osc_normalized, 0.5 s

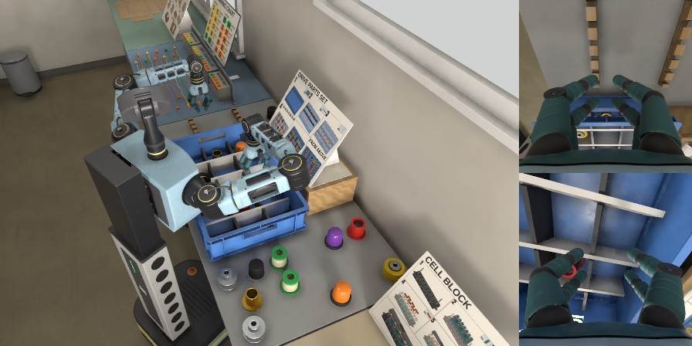R 401 -103 150, 0 0 -100, 98 -21 0, 57, tips 19 -37 130, 19 37 131, -19 37 131, -19 -36 131. L 507 344 190, 0 0 -100, 90 -43 0, 19, tips 19 17 131, 19 -18 131, -19 -17 131, -19 18 131. Base. Camera -424 -917 1241, 52 50 -69, 68 -73 -1

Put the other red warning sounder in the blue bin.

[-0.001, -0.010, -0.001, 0.000, 0.000, 0.000, -0.03, 0.000, 0.000, 0.000, 0.000, 0.000, 0.000, 0.000, 0.000, 0.000, 0.000, 0.000, 0.000, -0.001, -0.011, 0.004, 0.000, 0.000, 0.000, 0.66, 0.000, 0.000, 0.000, 0.000, 0.000, 0.000, 0.000, 0.000, 0.000, 0.000, 0.000, 0.000, -0.226, -0.657, 0.280]
